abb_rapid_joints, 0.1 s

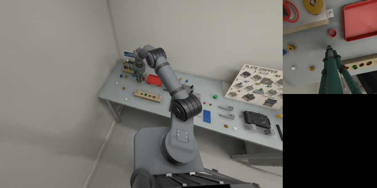R joints 17 -42 68 59 -16 61 -2, 657 154 46, 1 1 -100, 17 -99 -1, 17. Torso joints 855. Camera 10 166 825, 54 -2 -84, -5 -100 0
MoveAbsJ [17.5,-41.6,68.4,59.0,-16.0,60.6,-2.2], vmax, fine, tool0;
g_MoveTo 17.5;
Set_torso [854.7];

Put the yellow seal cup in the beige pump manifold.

MoveAbsJ [20.4,-45.6,63.4,60.7,-17.3,64.8,-2.5], vmax, fine, tool0;
g_MoveTo 10.4;
